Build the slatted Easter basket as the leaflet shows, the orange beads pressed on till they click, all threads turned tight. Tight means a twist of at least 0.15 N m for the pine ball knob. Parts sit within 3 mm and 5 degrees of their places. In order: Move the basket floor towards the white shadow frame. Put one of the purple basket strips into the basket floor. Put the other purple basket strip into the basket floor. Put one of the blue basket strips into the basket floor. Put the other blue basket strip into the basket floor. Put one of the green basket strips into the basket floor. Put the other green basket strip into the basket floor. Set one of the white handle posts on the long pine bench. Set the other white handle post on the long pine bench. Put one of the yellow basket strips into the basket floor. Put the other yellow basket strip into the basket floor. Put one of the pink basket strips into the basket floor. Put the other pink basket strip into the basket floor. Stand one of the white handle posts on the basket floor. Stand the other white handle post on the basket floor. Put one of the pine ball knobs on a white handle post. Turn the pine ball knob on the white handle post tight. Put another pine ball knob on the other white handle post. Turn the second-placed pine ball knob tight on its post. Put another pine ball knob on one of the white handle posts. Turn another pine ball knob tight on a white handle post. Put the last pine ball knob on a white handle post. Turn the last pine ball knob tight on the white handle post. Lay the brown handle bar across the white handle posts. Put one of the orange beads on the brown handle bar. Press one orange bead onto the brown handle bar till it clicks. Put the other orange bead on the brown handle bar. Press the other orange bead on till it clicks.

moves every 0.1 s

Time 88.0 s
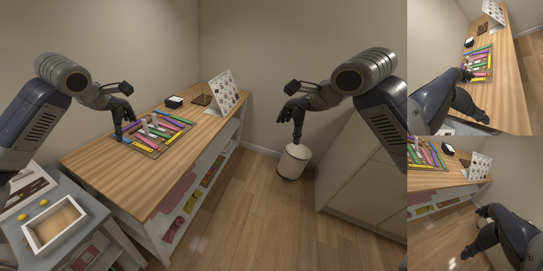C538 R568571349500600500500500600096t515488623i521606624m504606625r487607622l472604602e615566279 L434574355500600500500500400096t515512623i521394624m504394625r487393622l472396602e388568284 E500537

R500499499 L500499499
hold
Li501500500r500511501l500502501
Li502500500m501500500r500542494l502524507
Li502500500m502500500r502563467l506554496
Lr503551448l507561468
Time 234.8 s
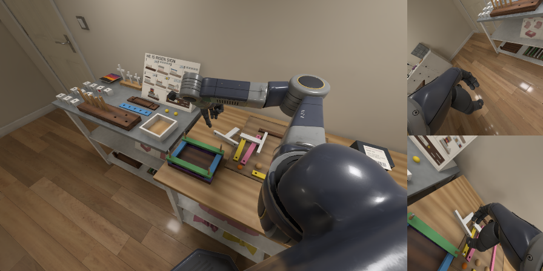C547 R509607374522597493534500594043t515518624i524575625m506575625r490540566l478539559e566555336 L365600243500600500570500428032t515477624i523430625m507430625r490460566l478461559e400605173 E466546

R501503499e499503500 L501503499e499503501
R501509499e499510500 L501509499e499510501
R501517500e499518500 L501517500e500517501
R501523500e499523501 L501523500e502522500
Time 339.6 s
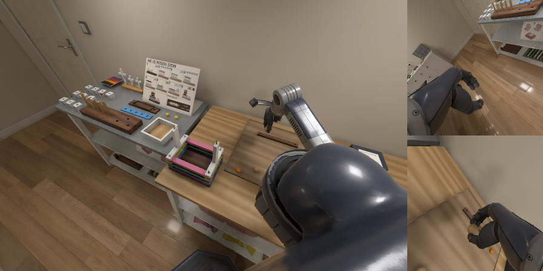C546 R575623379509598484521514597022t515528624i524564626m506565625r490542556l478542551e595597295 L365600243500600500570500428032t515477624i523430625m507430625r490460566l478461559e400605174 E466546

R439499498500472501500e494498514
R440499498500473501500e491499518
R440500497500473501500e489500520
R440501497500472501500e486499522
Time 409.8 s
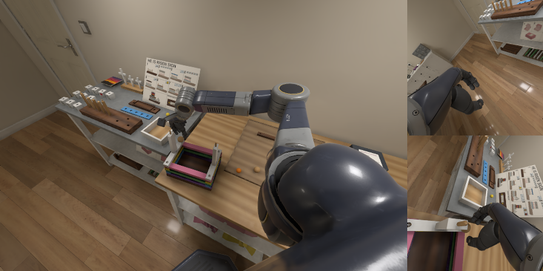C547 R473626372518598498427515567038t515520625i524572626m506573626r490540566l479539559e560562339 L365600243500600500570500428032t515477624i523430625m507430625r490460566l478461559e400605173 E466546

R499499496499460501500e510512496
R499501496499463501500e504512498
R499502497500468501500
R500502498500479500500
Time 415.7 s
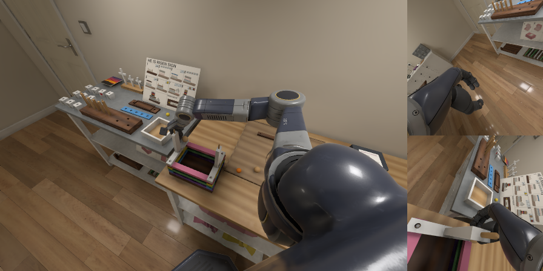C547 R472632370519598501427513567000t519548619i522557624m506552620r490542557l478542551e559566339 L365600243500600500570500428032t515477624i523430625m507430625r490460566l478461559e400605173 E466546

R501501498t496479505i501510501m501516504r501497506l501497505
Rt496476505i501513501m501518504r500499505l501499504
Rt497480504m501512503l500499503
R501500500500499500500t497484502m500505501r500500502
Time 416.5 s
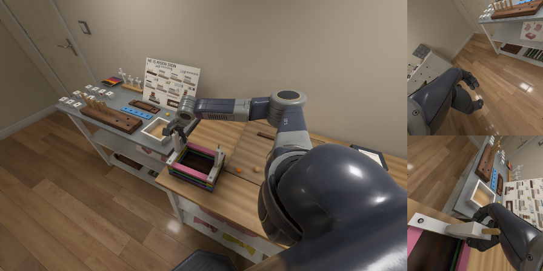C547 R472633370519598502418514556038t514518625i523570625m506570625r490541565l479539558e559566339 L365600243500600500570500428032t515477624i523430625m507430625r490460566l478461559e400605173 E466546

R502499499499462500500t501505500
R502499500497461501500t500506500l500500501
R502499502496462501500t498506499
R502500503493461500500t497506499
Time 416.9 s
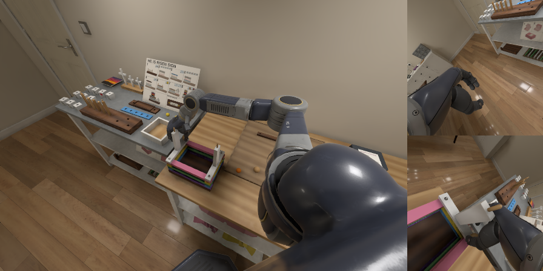C546 R472633370516599507401515501034t518522625i523570625m506570625r490541566l479539560e561570338 L365600243500600500570500428032t515477624i523430625m507430625r490460566l478461559e400605174 E466546

R501501503488458498500e467511508
R499500501488463498500t496504499
R498499500493479500500t494503499
hold
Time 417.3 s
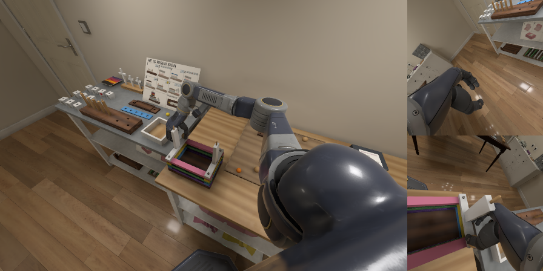C547 R472632370516599500410515459033t520523624i523571625m506570625r490541566l479539560e549573340 L365600243500600500570500428032t515477624i523430625m507430625r490460566l478461559e400605173 E466546

Rt491504499
hold
R501499500t490501500i501502501m500503500
R501495500t489500500
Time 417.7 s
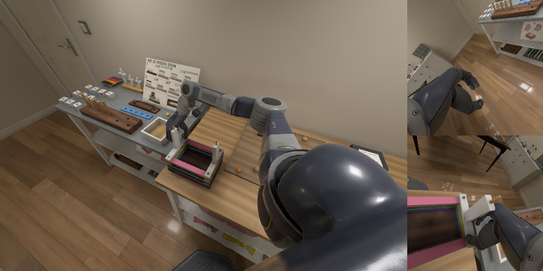C547 R472632370516599500410515459034t519523624i523572626m506572625r490541566l479539560e549573340 L365600243500600500570500428032t515477624i523430625m507430625r490460566l478461559e400605173 E466546

R500491500i501502500m500502500
R500487500t489500499
R501485500t489500499
R502487499501499501500t491500499
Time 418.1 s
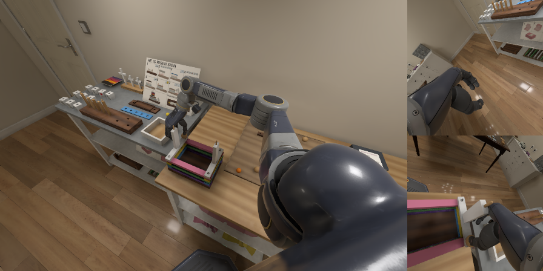C547 R472627370515599501410514459036t508523624i524574625m506573625r490541566l479539560e549571341 L365600243500600500570500428032t515477624i523430625m507430625r490460566l478461559e400605173 E466546

R501492499t501498500i500499500
R501496499t507498500
Ri500498500
Rt505499500
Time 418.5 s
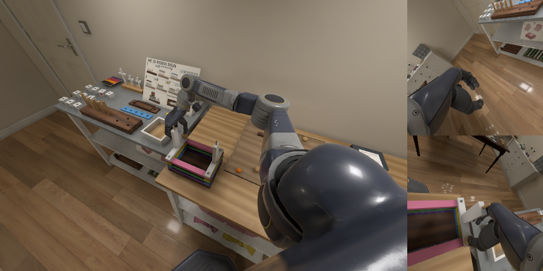C547 R472626370515599501410514459038t513521624i524574626m506573625r490541566l479539560e550570340 L365600243500600500570500428032t515477624i523430625m507430625r490460566l478461559e400605173 E466546

hold
Ri500498500
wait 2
R501499507501503500500e497496501
R500499517502507500500e495495501
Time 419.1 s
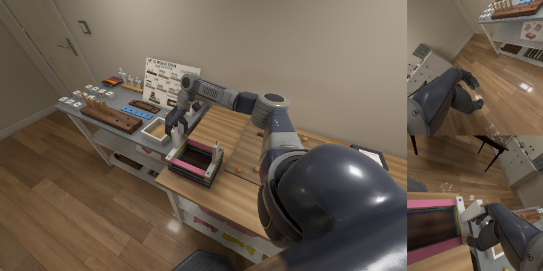C547 R472626373515599501409515462037t515521624i524572626m506573625r490541566l479539560e550570341 L365600243500600500570500428032t515477624i523430625m507430625r490460566l478461559e400605173 E466546

R499499528503513501500e492496502
R499500534505518501500i500501500
R503500524506522501500
R507499507507524501500
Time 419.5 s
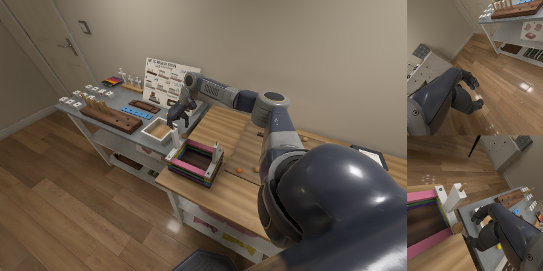C547 R472626384515599504402515491037t515521624i524573626m506573625r490541566l479539560e550569341 L365600243500600500570500428032t515477624i523430625m507430625r490460566l478461559e400605173 E466546

R511499487507523501500e534492493
R512500475506520501500e533487492
R509502477503514501500
R504503487501507500500
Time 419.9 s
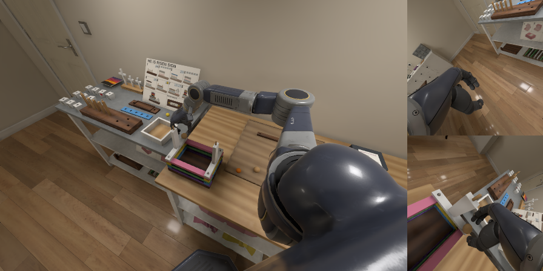C546 R476627376515599507403514517038t515521624i524573626m506573625r490541566l479539560e563565338 L365600243500600500570500428032t515477624i523430625m507430625r490460566l478461559e400605174 E466546

R501502494500503500500
hold
hold
R501499499
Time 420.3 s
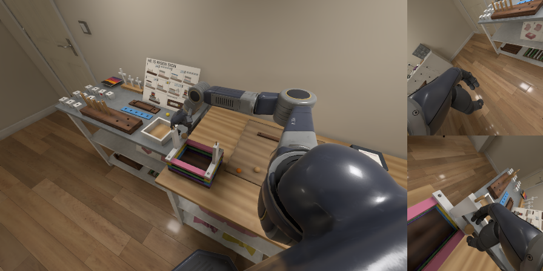C547 R476627376516599507403514519038t515521624i524573626m506573625r490541566l479539560e564565337 L365600243500600500570500428032t515477624i523430625m507430625r490460566l478461559e400605173 E466546

hold
hold
hold
R500503500t500502500i500498500m500499500
R500506500t501511499i499494499m500495499r500500498l500500499
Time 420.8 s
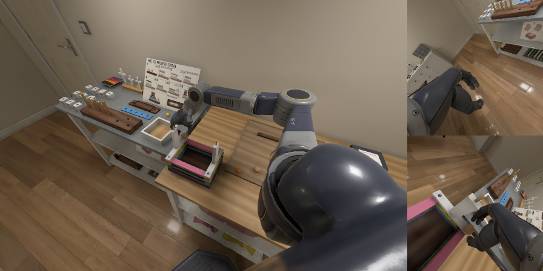C547 R476628376516599507403514519037t515521624i524573626m506573625r490541566l479539560e564565337 L365600243500600500570500428032t515477624i523430625m507430625r490460566l478461559e400605173 E466546

R501509499t500502500i500498500m500499500r500499500l501500500
R501510499t501511498i499493499m500494499r500500498l500500498
R501509500t500497501i500501501m500500501r500500501l500500501
R501507500i500501500
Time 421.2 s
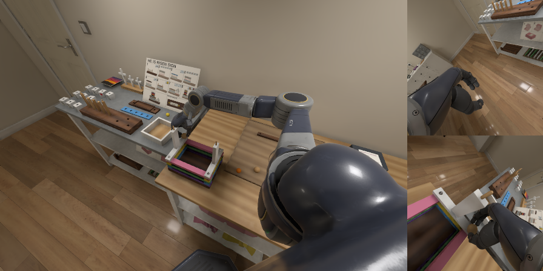C547 R476631376516599507403514519024t515529623i523567625m506568625r490540565l479539559e563568337 L365600243500600500570500428032t515477624i523430625m507430625r490460566l478461559e400605173 E466546

hold
Rm500501500
hold
hold
R501499499501500500500t500506500i500496500m500495500
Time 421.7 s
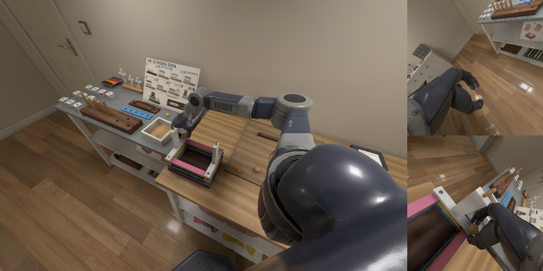C547 R476633376516599507403514519031t515524625i523569625m506570625r490540566l478539560e563568337 L365600243500600500570500428032t515477624i523430625m507430625r490460566l478461559e400605173 E466546

hold
Rt500506500i500495500m500495500
R501499499500500499500t500502499i500499500m500498499
Rt500508498i500498499m500496498r500500499l501500499
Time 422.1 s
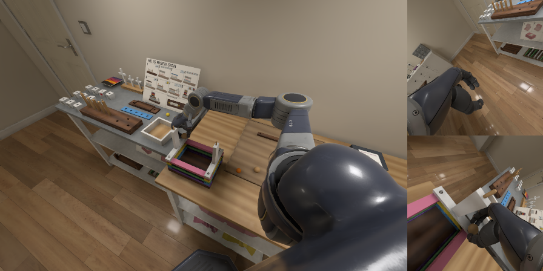C547 R476633376516598507403515519025t515527625i524566626m506568626r490540566l478539560e563568337 L365600243500600500570500428032t515477624i523430625m507430625r490460566l478461559e400605173 E466546

R501500499t501514496i499495498m500493497r500500497l501500497
Rt501517495i499493498m500491497
R501499499501501500500r500500497l501500497
R500499499501503500500r500500497l501500497
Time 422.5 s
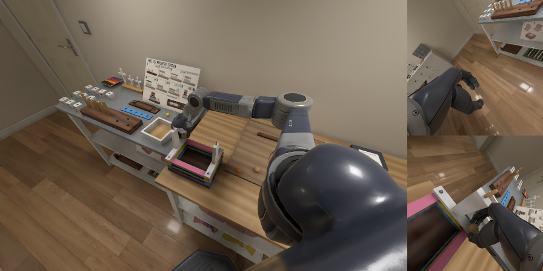C547 R476633376517598508403515520023t516529624i524566625m506568626r490540562l479539557e563568337 L365600243500600500570500428032t515477624i523430625m507430625r490460566l478461559e400605173 E466546

R500499499501504501500t501515496m499491497
R500499499501503501500r500500497l500500498
Rr500501497l500500498
hold
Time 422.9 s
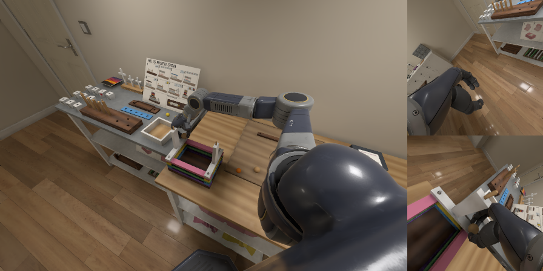C547 R476633376516598508404514524022t515529624i524565625m506567625r490541559l479539554e564567337 L365600243500600500570500428032t515477624i523430625m507430625r490460566l478461559e400605173 E466546

Rr500501497l500501498
Rt502519494i499492498m500490496
Rt504529489i498486496m500485494r500501499l500501499
R501499499500502500500t504533486i498485495m500483493r499501499l500501499e499494501
R500499499501508500500t504531487
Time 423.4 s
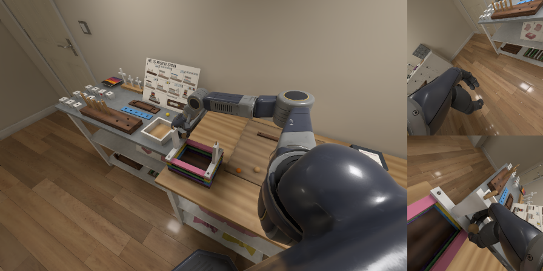C547 R476632376517598508405514526020t514530624i524564625m506567625r490542557l478541552e564566337 L365600243500600500570500428032t515477624i523430625m507430625r490460566l478461559e400605173 E466546

R500499500501514500500t504526490i498489496m500486494r500501499l500501499
R500499500501517500500t505529489i497487496m500484494r500501499l500501499
R501499500501517500500t507532486i497486495m499482492
R501499500500511500500t509534485m499481492
